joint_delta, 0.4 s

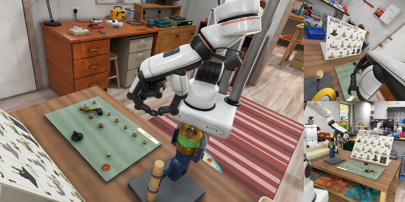R joints -10 1 103 -64 86 66, 591 -53 202, 1 -1 -100, 35 -94 1, 7, tips 24 46 155, 25 84 157, 9 64 89, -15 61 80, -31 59 73. Torso joints 440. Base. Camera 1015 96 520, -79 -30 -53, -43 89 15

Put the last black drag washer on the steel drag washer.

R411544394462633472493t500506498i501494497m500500500r500500500l501500500 B500500500
